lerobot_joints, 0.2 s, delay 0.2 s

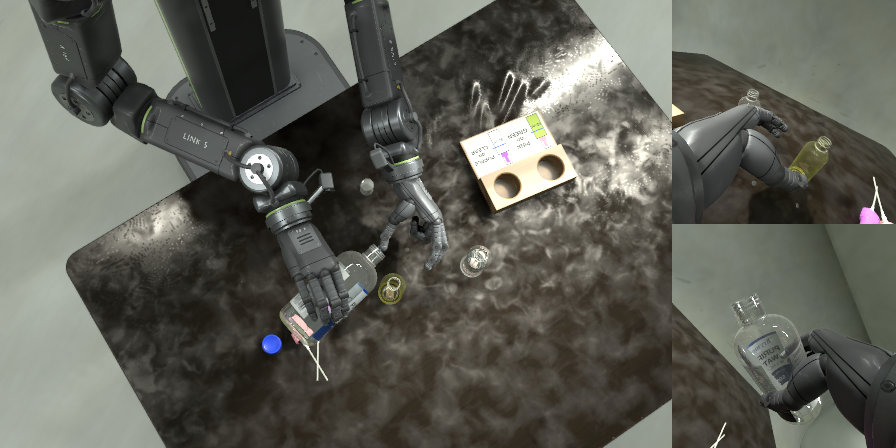R joints -5 14 -27 111 -58 -43 55, 518 -150 183, 70 -24 -68, 71 6 71, 54, tips 15 6 105, 17 72 105, 3 74 105, -11 74 102, -24 70 92. L joints -6 -3 -22 86 -36 -14 107, 505 -1 74, 53 -74 -43, -81 -58 0, 62, tips 13 -2 105, 20 -76 105, 6 -76 106, -8 -34 56, -18 -33 50. Torso joints 806. Base. Camera 662 -230 1287, -20 13 -97, 54 84 0
{"right_j1.pos": -4.9, "right_j2.pos": 13.8, "right_j3.pos": -27.3, "right_j4.pos": 111.2, "right_j5.pos": -58.5, "right_j6.pos": -42.6, "right_j7.pos": 55.0, "right_grip.pos": 68, "right_thumb_x.pos": 14.9, "right_thumb_y.pos": 6.0, "right_thumb_z.pos": 104.6, "right_index_x.pos": 17.4, "right_index_y.pos": 72.0, "right_index_z.pos": 105.3, "right_middle_x.pos": 3.4, "right_middle_y.pos": 74.2, "right_middle_z.pos": 105.2, "right_ring_x.pos": -10.8, "right_ring_y.pos": 74.1, "right_ring_z.pos": 102.2, "right_little_x.pos": -23.7, "right_little_y.pos": 70.2, "right_little_z.pos": 91.8, "left_j1.pos": -5.7, "left_j2.pos": -2.5, "left_j3.pos": -21.8, "left_j4.pos": 86.2, "left_j5.pos": -35.5, "left_j6.pos": -13.8, "left_j7.pos": 107.1, "left_grip.pos": 77, "left_thumb_x.pos": 12.6, "left_thumb_y.pos": -2.0, "left_thumb_z.pos": 104.6, "left_index_x.pos": 20.3, "left_index_y.pos": -76.4, "left_index_z.pos": 105.3, "left_middle_x.pos": 5.8, "left_middle_y.pos": -76.3, "left_middle_z.pos": 105.5, "left_ring_x.pos": -8.1, "left_ring_y.pos": -33.9, "left_ring_z.pos": 55.6, "left_little_x.pos": -18.1, "left_little_y.pos": -33.2, "left_little_z.pos": 49.5, "t1.pos": 806.2, "forward.pos": 0.0, "left.pos": 0.0, "turn_left.pos": 0.0}

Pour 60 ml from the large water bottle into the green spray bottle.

{"right_j1.pos": -4.9, "right_j2.pos": 13.9, "right_j3.pos": -27.3, "right_j4.pos": 111.2, "right_j5.pos": -58.4, "right_j6.pos": -42.7, "right_j7.pos": 55.0, "right_grip.pos": 49, "right_thumb_x.pos": 15.5, "right_thumb_y.pos": 40.0, "right_thumb_z.pos": 97.5, "right_index_x.pos": 16.8, "right_index_y.pos": 54.5, "right_index_z.pos": 103.5, "right_middle_x.pos": 3.8, "right_middle_y.pos": 63.5, "right_middle_z.pos": 104.1, "right_ring_x.pos": -9.8, "right_ring_y.pos": 70.2, "right_ring_z.pos": 102.0, "right_little_x.pos": -23.5, "right_little_y.pos": 69.1, "right_little_z.pos": 92.0, "left_j1.pos": -4.8, "left_j2.pos": -2.7, "left_j3.pos": -22.5, "left_j4.pos": 85.1, "left_j5.pos": -37.6, "left_j6.pos": -13.7, "left_j7.pos": 109.5, "left_grip.pos": 77, "left_thumb_x.pos": 12.7, "left_thumb_y.pos": -2.1, "left_thumb_z.pos": 104.7, "left_index_x.pos": 20.3, "left_index_y.pos": -76.6, "left_index_z.pos": 105.3, "left_middle_x.pos": 5.8, "left_middle_y.pos": -76.5, "left_middle_z.pos": 105.5, "left_ring_x.pos": -8.1, "left_ring_y.pos": -33.9, "left_ring_z.pos": 55.1, "left_little_x.pos": -18.4, "left_little_y.pos": -33.4, "left_little_z.pos": 49.2, "t1.pos": 806.2, "forward.pos": -0.1, "left.pos": -0.2, "turn_left.pos": 0.0}
